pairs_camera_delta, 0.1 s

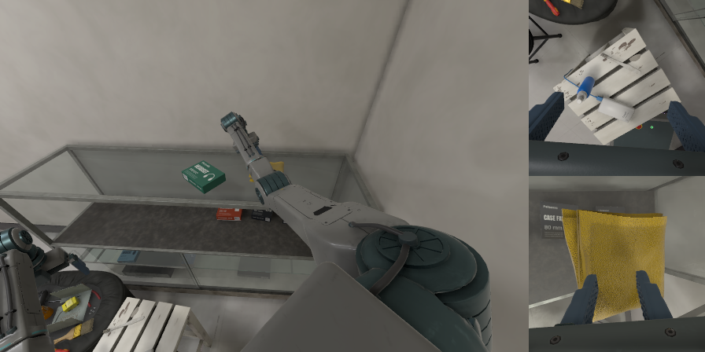R -37 -88 907, 47 62 63, 88 -32 -34, 40. L -626 332 586, 0 78 62, 75 -41 52, 110. Camera 1617, 0 -78 -62

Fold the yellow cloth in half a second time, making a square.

R: position x=+13 y=-4 z=-9 rotation rx=+3.4 ry=-6.5 rz=+8.2 | L: position x=+1 y=+0 z=+0 rotation rx=+0.1 ry=-0.1 rz=+0.1
